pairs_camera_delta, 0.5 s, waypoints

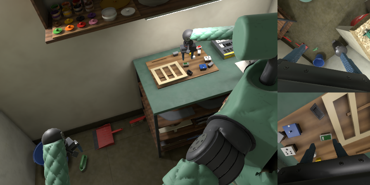R 376 -266 1686, 13 63 76, -99 14 5, 55. L -331 327 1072, 13 64 76, -64 63 -43, 110. Base. Camera 2076, -12 -64 -76

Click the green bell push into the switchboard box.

R: position x=-6 y=+12 z=+7 rotation rx=+0.2 ry=+1.1 rz=+1.9 | L: position x=+1 y=+0 z=-1 rotation rx=+0.0 ry=+0.0 rz=+0.0 | base forward=+0 left=+0 turn_left=+0.0
